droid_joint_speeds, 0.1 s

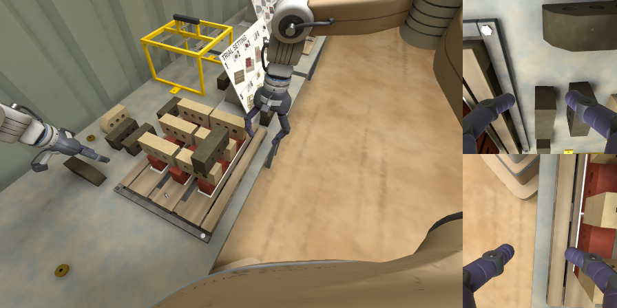R joints 108 26 -115 84 -72 28 101, 419 -227 191, -14 13 -98, 69 73 0, 53, tips 0 -35 146, 0 34 146. L joints 95 27 -124 60 -40 20 0, 570 263 112, 26 -27 -93, 71 70 0, 52, tips 0 35 146, 0 -34 146. Torso joints 601. Base. Camera 89 -23 612, 57 -19 -80, -31 -95 0

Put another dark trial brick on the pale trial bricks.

[0.00, -0.01, -0.01, -0.02, 0.00, 0.01, -0.01, 0.58, 0.000, 0.000, 0.000, 0.000, 0.000, 0.000, -0.01, -0.02, 0.00, -0.03, 0.00, 0.01, 0.00, 0.59, 0.000, 0.000, 0.000, 0.000, 0.000, 0.000, 0.000, 0.012, -0.012, 0.00]
